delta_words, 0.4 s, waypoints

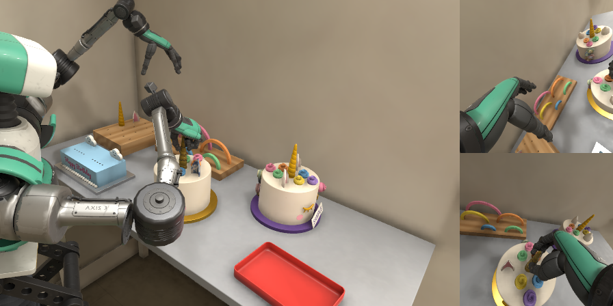R -113 487 972, -17 94 29, 87 0 50, 17, tips 15 32 124, 24 63 125, 6 64 125, -10 40 65, -21 39 59. L -212 315 1187, 0 100 0, -92 0 -39, 96, tips 15 12 123, 21 -106 124, 4 -106 125, -13 -107 122, -28 -104 102. Base. Camera 1553, 3 46 89, 100 -6 0

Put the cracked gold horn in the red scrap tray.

R down 3 near 1 tipaway 0 close 11t500505501i500493501m500493501r500500502l500500501 L right 0 B500500500
